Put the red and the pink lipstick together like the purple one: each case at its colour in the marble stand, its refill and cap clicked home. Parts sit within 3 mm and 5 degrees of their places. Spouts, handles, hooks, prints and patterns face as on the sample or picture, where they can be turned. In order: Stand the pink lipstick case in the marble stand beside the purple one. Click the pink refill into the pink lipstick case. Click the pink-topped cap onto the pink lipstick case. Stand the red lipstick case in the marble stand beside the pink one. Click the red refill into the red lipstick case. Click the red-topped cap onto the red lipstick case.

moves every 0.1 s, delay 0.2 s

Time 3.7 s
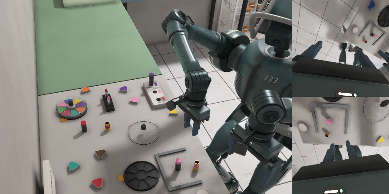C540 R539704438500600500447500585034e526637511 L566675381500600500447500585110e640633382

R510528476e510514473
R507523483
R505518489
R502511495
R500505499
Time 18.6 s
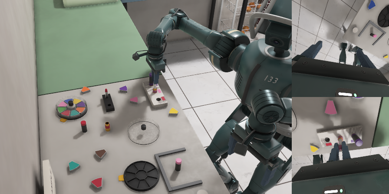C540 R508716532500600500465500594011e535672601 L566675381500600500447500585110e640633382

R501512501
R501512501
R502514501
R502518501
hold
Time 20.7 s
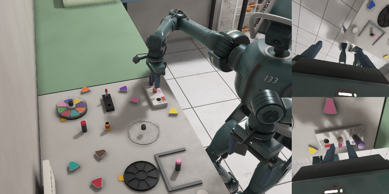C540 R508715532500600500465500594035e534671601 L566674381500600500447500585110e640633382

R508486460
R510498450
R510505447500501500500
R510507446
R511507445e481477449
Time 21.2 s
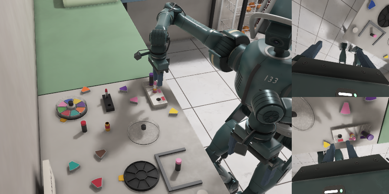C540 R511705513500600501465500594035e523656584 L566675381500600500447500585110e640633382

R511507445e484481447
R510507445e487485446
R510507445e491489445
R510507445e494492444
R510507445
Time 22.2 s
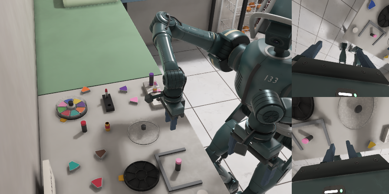C540 R522712455500600501466499594035e515646525 L566675381500600500447500585110e640633382

R508507452
R506507460
R504508472
R503510482
R501509491
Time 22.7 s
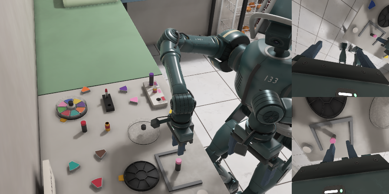C540 R527716430500600501466500594035e523651503 L566675381500600500447500585110e640633382

R499506497
R499502500
hold
hold
hold
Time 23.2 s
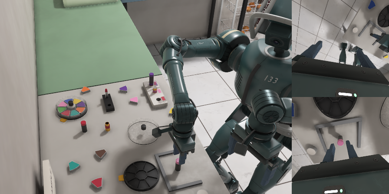C540 R527719427500600500466500594035e523653501 L566675381500600500447500585110e640633382

R500506500
R500512500
R500518500500499500500
R500518501500499500493
R501514501
R500508500
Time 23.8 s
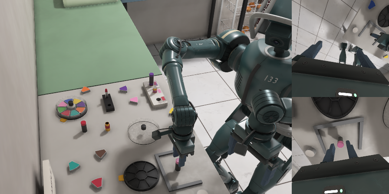C540 R527724427500600500465500594035e522656500 L566675381500600500447500585110e640633382

hold
hold
R500500500500500500483
hold
hold
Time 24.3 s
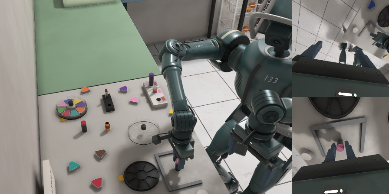C540 R527727427500600500465500594024e522657500 L566675381500600500447500585110e640633382

hold
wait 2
R500492501
R500484504
R497474515
R494469528e492476529
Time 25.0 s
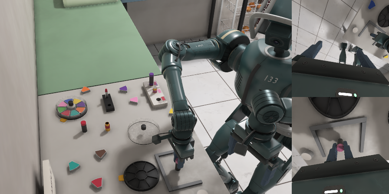C540 R527725427500600500465500594020e522656501 L566675381500600500447500585110e640633382

R492470539
R491474546
R491479549
R491482551
R491484551
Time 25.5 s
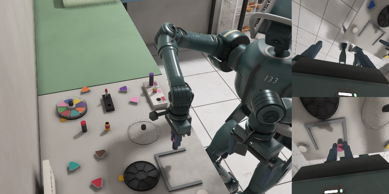C540 R524711445500600499465500594020e517645522 L566675381500600500447500585110e640633382

R490485552e497493552
R490487552e500496552
R490488552e502500553
R490489552e504505552
R490489552e507508551
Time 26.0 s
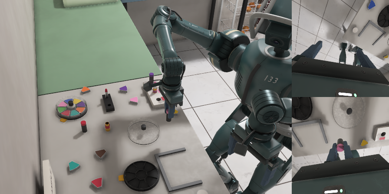C540 R519703472499600499465500594020e515643550 L566675381500600500447500585110e640633382

R489490552e510511551
R489491552501501499500e512514549
R490492553e514518548
R490494554e517521546
R489498553
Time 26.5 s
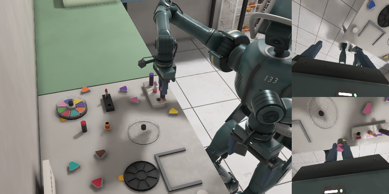C540 R514697500500600499465501594020e521650578 L566674381500600500447500585110e640633382

R489502552
R490511548501499500500
R492520541
R495528527
R497531512
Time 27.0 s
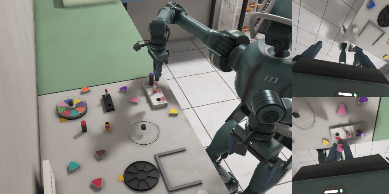C540 R509699527500600500465500594020e532666598 L566674381500600500447500585110e640633382

R499529503500500500500
R500523501
R500513500
R500506500
hold
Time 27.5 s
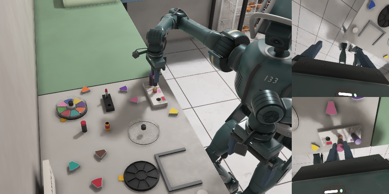C540 R508713532500600500465500594020e535672601 L566675381500600500447500585110e640633382

R500501500
hold
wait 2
R500501500
R500503500
R500504500
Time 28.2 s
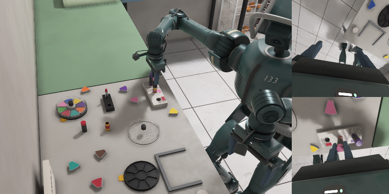C540 R508714532500600500465500594020e535672601 L566675381500600500447500585110e640633382

R500504500
R500504500
R500504500
R500504500
R501504500
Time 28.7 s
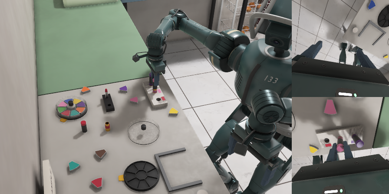C540 R508717532500600500465500594020e535673601 L566675381500600500447500585110e640633382

R501503500
R500502500
hold
hold
R501506500
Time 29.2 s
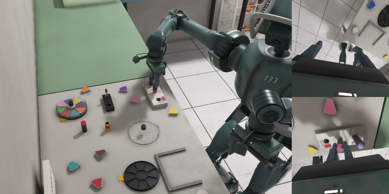C540 R508718532500600500465500594020e535673602 L566675381500600500447500585110e640633382

R501511501
R502514501
R502518501
R502519502
hold
hold
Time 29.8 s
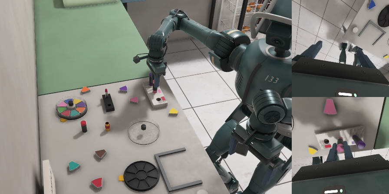C540 R508718532498600500465500594020e535673602 L567675381500600500447500585110e640633382

hold
R501509501
R500502500501500498515
R500500500
R500498500
hold
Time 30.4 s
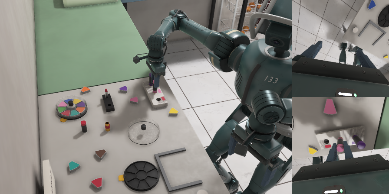C540 R508719532500600500465500594030e535673601 L566675381501600500447500585110e640633382

hold
hold
R500492500500500500525
R500482500
R503468502
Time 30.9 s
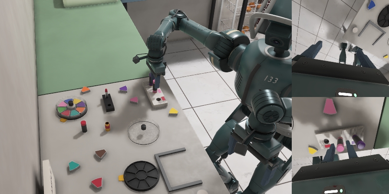C540 R508717532500600500465500594038e535673601 L566674381500600500447500585110e640633382

R507459504
R509460506
R510467506e502491500
R508476505
R506484504
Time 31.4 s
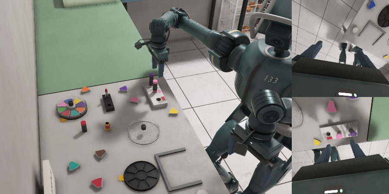C540 R512698534500600500465500594060e535669601 L566675381500600500447500585110e640633382

R503492502
hold
R500500500
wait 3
B500499497
B502498490
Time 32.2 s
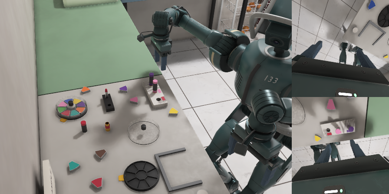C540 R513694535500600500465500594060e535668601 L566675381500600500447500585110e640633382

B505496479
B507493467
B509491455
B511489446
B514487438
